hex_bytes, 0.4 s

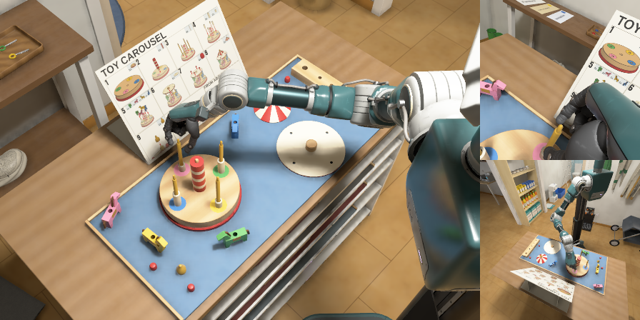R -145 1032 753, -19 93 -32, -88 -1 48, 20, tips 15 23 124, 15 71 126, 7 44 74, -10 41 66, -21 39 59. Base. Camera 1193, 1 83 56, 100 -1 0

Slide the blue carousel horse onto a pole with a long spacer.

53476A6928A274F670CBD800800800800800800800800800800800800800800800800800800
